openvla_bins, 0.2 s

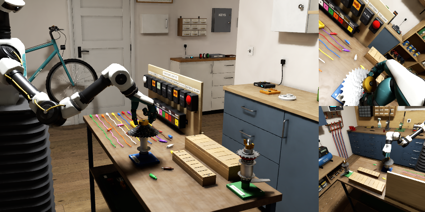R -66 61 1365, 0 97 24, 88 -12 47, 46, tips 15 16 125, 24 77 125, 6 77 125, -10 40 66, -22 40 59. Base. Camera 581, 1 -97 -25

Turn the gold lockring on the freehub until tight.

128 128 129 127 55 110 122 128 128 128 128 128 128 128 128 128 128 128 128 128 128 128 128 128 128
